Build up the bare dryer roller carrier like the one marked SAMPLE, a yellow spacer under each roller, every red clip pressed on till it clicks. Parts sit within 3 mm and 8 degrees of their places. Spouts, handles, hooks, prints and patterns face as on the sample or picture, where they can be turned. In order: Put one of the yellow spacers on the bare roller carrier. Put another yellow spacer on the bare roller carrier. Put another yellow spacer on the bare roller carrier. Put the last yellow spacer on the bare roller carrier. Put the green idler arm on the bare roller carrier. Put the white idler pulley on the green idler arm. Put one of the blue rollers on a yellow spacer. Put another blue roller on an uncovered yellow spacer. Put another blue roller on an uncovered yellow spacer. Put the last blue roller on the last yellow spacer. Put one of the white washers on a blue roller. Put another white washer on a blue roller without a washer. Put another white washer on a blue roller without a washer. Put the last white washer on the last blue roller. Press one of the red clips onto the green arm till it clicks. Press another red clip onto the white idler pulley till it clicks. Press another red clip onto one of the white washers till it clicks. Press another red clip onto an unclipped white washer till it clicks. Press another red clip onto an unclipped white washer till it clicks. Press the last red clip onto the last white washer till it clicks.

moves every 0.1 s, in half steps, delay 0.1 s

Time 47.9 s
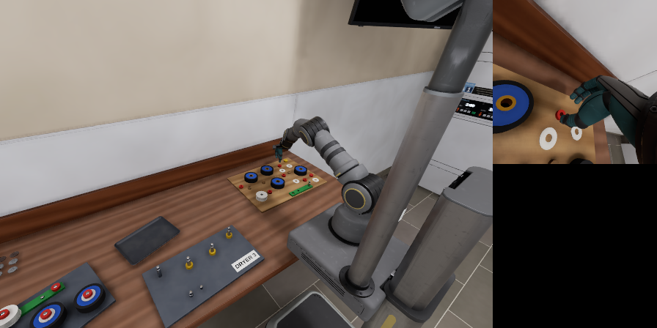C531 R553660539500600500487500599039t512514605i518565605m504565606e563579443

R562522570502534500500
R550536557502524500500
R530546534502514500500
R515544517
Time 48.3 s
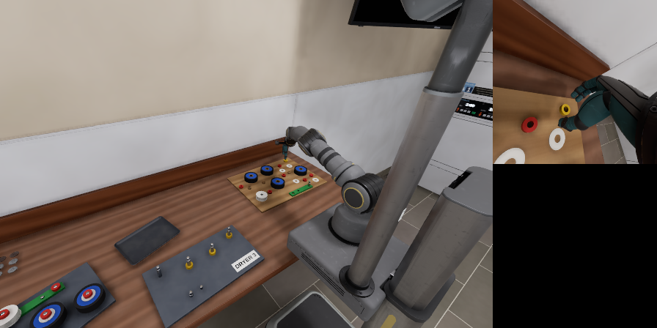C531 R563663551500600500507500600046t512510605i518568605m504569606e566594450

R504530506
hold
hold
hold
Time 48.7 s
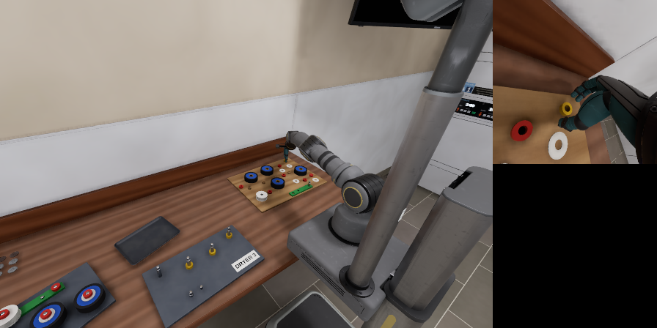C531 R565669554500600500510500599046t512510605i518568605m504569606e569600452

R502508500t500504500i500497500m500497500
R502518500t500510500i500492500m500491500
R502518500t500513500i500488500m500488500
Rt500512500i500488500m500487500
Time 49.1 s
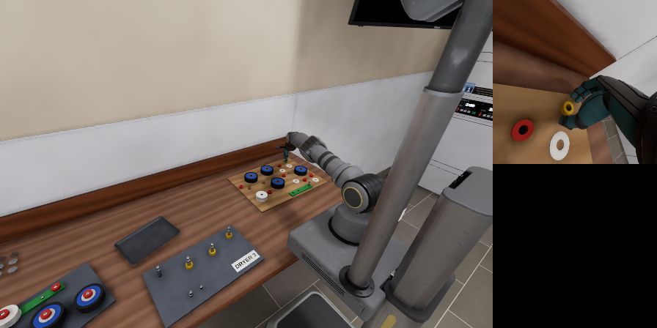C531 R565671554500600500510500599036t512516605i518564605m504564606e569601452

Rt500502499i500499499m500499499
Rt501506498i500496499m500497499
Rt500503500i500496500m500496500
Rt500502500i500497500m500497500
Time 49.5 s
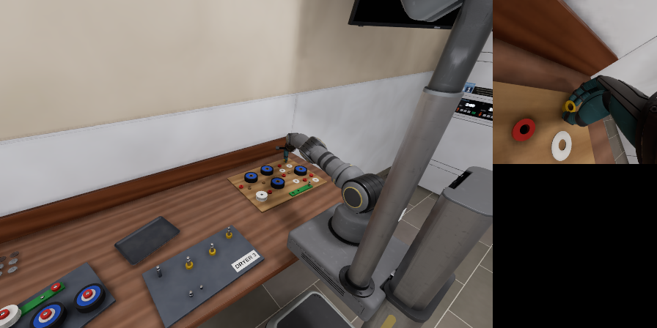C531 R565672554500600500510500599020t513524604i518557605m504557605e569602452

Rt501505499i500496499m500498499
R500496500t501510497i500495498m500498499
R500486498
R496470492i499493498m500497499
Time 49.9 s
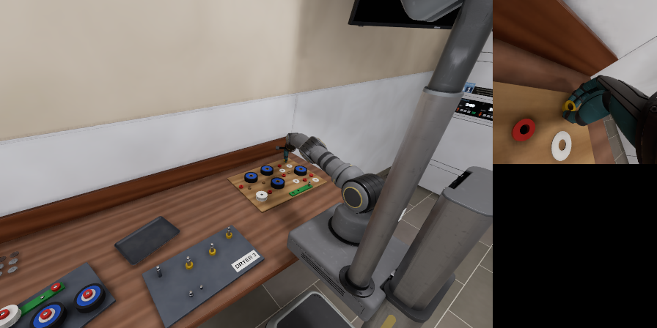C531 R565671554500600500510500600017t513525604i518556605m504554605e569602452

R482456473500496500500
R465448448500492500500
R443454421500488500500
R430466400498484500500
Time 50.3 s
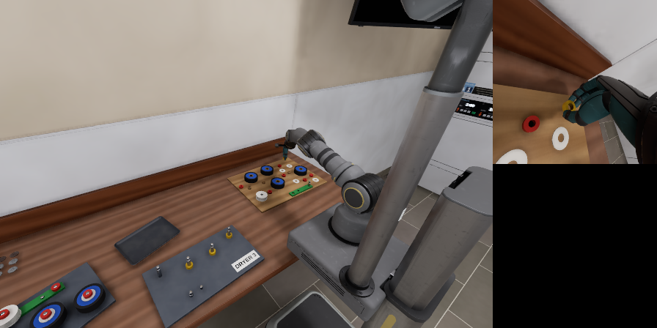C531 R562664549500600501507499600017t513525604i517555605m504554605e565593449

R423480388498480500500
R421488385498478500500e467414426
R421490383498476500500e476424427
R421492385498476500500
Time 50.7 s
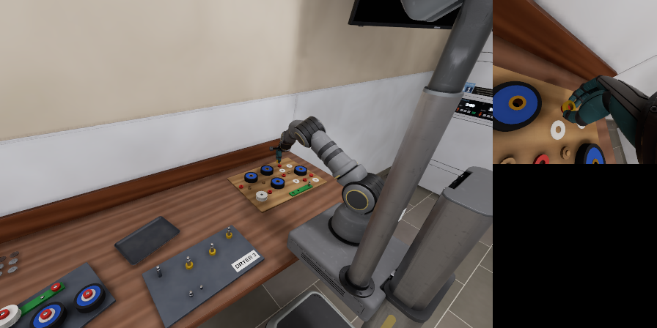C531 R549661530500600501496499600017t513525604i517555605m504554605e558576437

R421490385498474500500
R421492387498472500500
R421490387498470500500
R421490387498468500500
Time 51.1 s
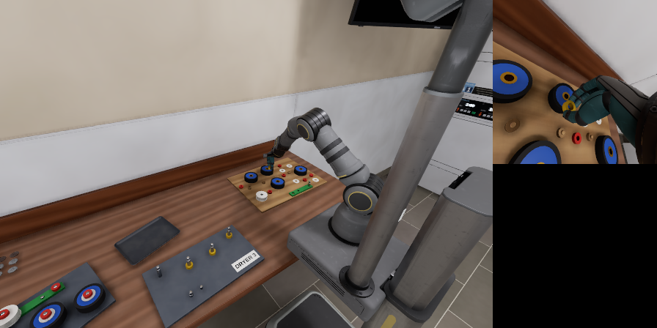C531 R535659511500600500481500598017t513525604i517555605m504554605e556565426

R421490387500468500500
R421490387500468500500
R421490387500468500500
R421490387498466500500
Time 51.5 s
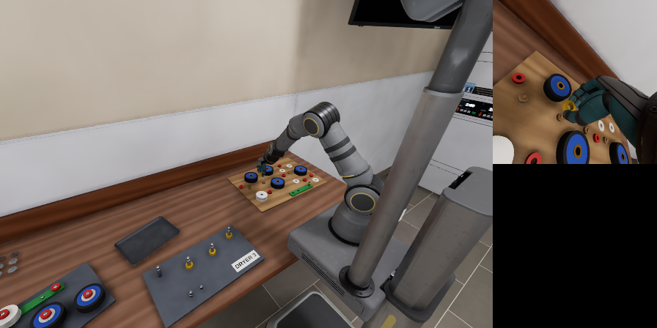C531 R522657491500600501463499593017t513525604i517555605m504554605e558558416

R421490387498466500500
R421490387498464500500
R419490387498464500500
R421490387500464500500
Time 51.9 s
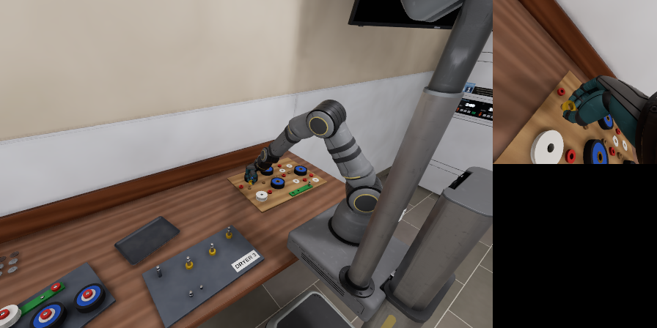C531 R509656472500600500445500583017t513525604i517555605m504554605e559554408

R421490389500464500500
R421490387500464500500
R421490387498464500500
R419490387498464500500
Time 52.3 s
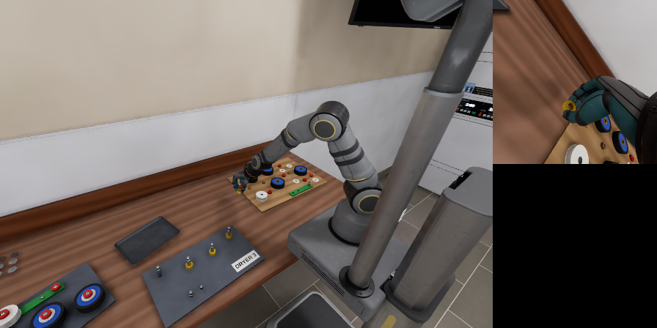C531 R496654452500600501429500570017t513525604i517555605m504554605e558552399

R421490389498466500500
R421490389500466500500
R421488387500466500500
R421488387500466500500
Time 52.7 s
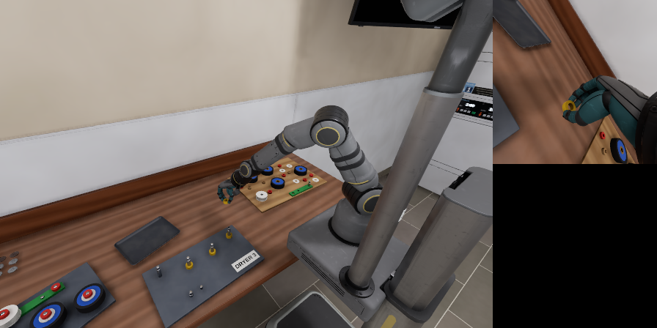C531 R482653433500600500416500554017t513525604i517555605m504554605e556553392

R421490387498466500500
R421490389498468502500
R421490389498468502500e475526457
R421488387500470502500e475532453
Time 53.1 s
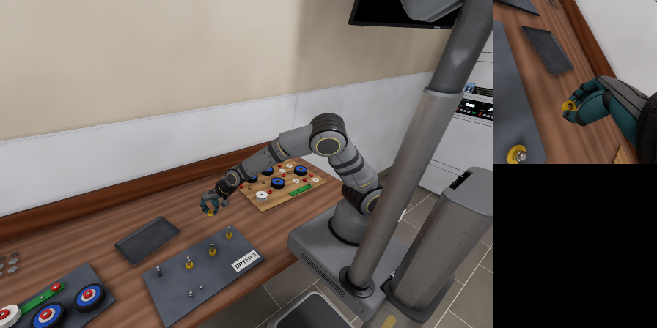C531 R469651413500600500407500537017t513525604i517555605m504554605e553556385

R421488387500472500500
R421488387500472500500
R421488387500474500500m500498500
R421490387500476502500
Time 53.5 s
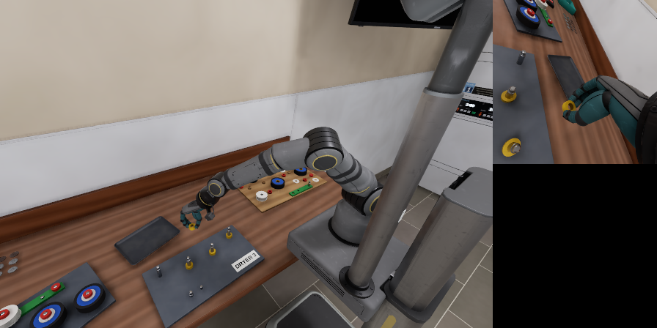C531 R456650394501600500402501521017t513525604i517555605m504554605e548562377

R421492389498478502500
R423494392498480502500
R432506402498482500500
R441516415500486500500
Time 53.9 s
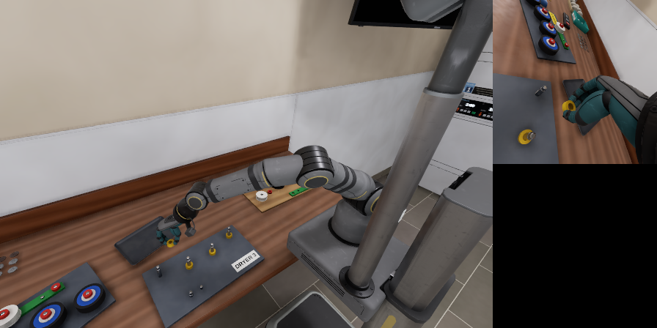C531 R442649375501600500400501508017t513525604i517555605m504554605e543571371

R458528440500490502500
R474534464
R489534485
R496528494
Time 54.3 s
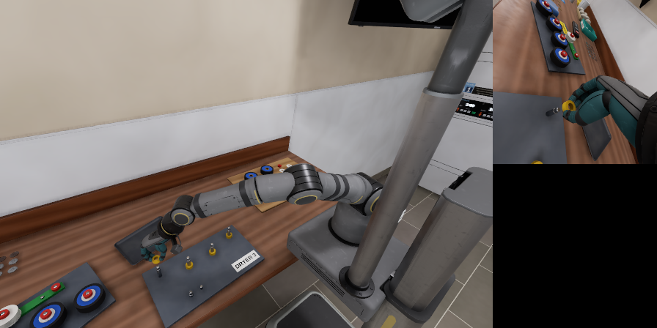C531 R435653365500600501400500503017t513525604i517555605m504554605e537583369

hold
hold
hold
hold
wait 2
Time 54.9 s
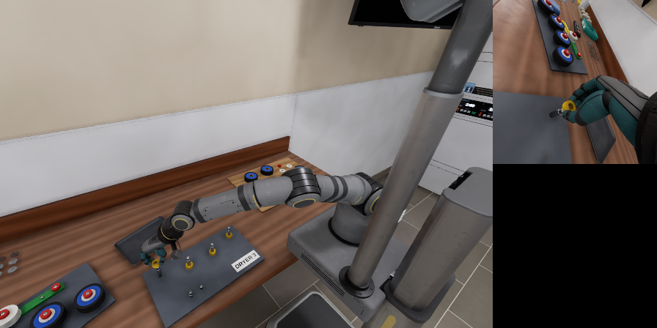C531 R435656364500600500400500503017t513525604i517555605m504554605e536585369

R502498504
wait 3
R504502502
R506506502
R506514502
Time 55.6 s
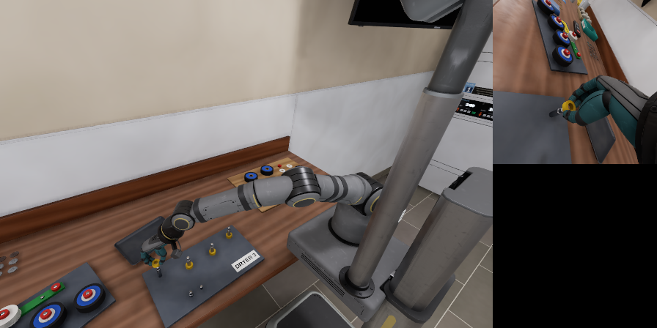C531 R435656364500600500400500503017t513525604i517555605m504554605e537585369

R504520502
R502526502
R502530502
R502540502
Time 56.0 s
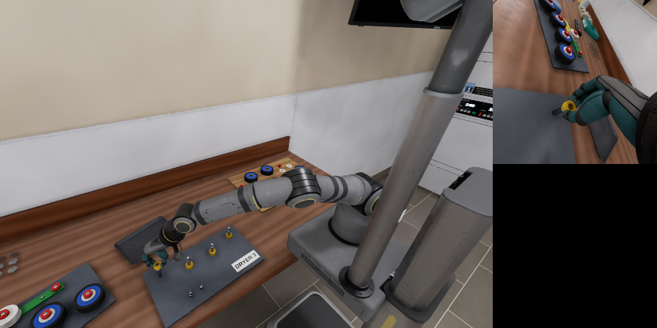C531 R436660364500600500400500503017t513525604i517555605m504554605e536586369

R502548502
R500550502
R500542504
R500526502
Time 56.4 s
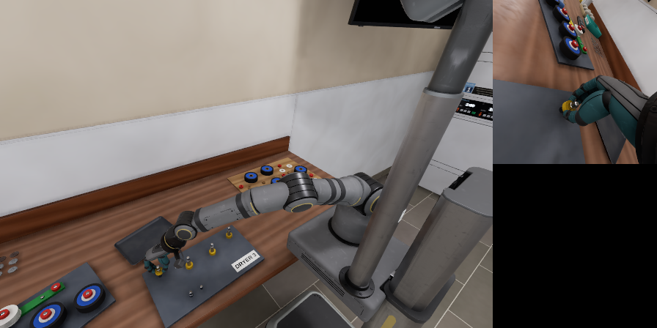C531 R436667364500600500400500503017t513525604i517555605m504554605e535590369

R502512502
hold
hold
hold
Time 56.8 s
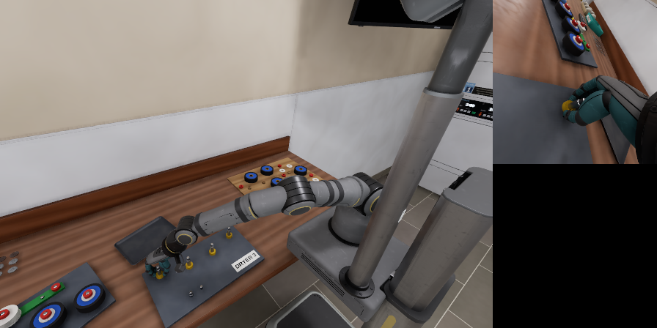C531 R436671364500600500400500503017t513525604i517555605m504554605e534592369

Rt500504499i500496499m500499500
R500494502t501500500i500499500m500499500
R500478502t500499500i500501500m500501500
R500456502t500498500i500502500m500502500
R502428502t500498500i500503500m500503500e513464491
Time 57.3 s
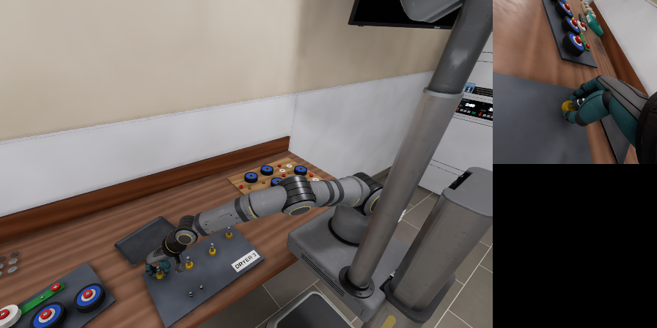C531 R436670364500600500400500503019t513524604i518556605m504554605e535591369

R506410508t500497500i500503500m500503500
R520408525500502500500t500491500i500509500m500510500
R539422548500504500500t500486500i500513500m500514500
R563450576500508500500i500510500
